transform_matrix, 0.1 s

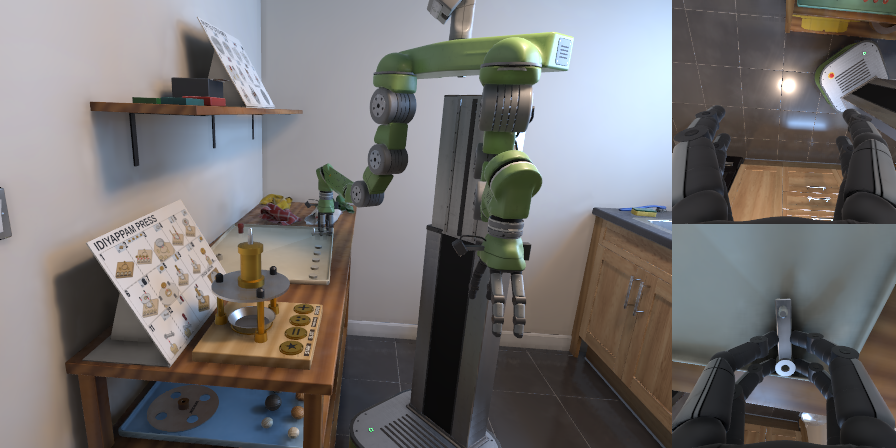R 37 -617 870, 0 0 -100, -42 -91 0, 10, tips 18 -12 146, 18 14 146, -18 18 146, -18 -15 146. L 357 409 1027, 0 0 -100, -61 -79 0, 126, tips 18 74 147, 18 -74 146, -18 -74 147, -18 74 147. Base. Camera 1027 808 1378, -57 -78 -26, -81 58 4
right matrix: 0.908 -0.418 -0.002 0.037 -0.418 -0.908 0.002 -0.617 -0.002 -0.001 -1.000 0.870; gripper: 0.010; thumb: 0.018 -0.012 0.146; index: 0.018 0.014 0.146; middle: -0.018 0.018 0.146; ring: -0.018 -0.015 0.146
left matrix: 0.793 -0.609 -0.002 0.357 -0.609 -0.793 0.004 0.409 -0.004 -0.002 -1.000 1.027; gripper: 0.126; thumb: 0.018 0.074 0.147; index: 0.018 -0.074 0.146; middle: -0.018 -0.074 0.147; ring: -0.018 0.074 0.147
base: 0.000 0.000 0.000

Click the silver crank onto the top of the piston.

right matrix: 0.919 -0.395 -0.002 0.039 -0.395 -0.919 0.003 -0.617 -0.003 -0.002 -1.000 0.893; gripper: 0.000; thumb: 0.018 0.011 0.134; index: 0.018 -0.018 0.127; middle: -0.018 -0.017 0.128; ring: -0.018 0.020 0.127
left matrix: 0.793 -0.609 -0.002 0.357 -0.609 -0.793 0.003 0.409 -0.003 -0.001 -1.000 1.027; thumb: 0.018 0.074 0.146; index: 0.018 -0.075 0.146
